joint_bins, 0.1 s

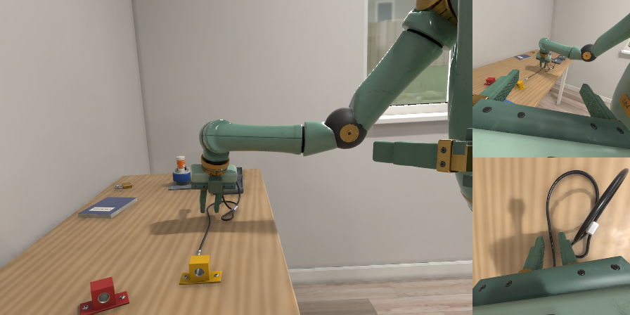R joints 33 14 10 62 20 -97 -78, 523 -470 879, 14 -33 -93, -99 -8 -12, 26. L joints -10 34 -13 131 112 -55 125, 313 75 1106, 27 -96 -8, -96 -26 -12, 110. Torso joints 447. Camera 560 398 1183, -13 -97 -20, -99 14 -6

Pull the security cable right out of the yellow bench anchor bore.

128 125 133 140 131 114 129 61 128 128 128 128 128 128 128 255 128
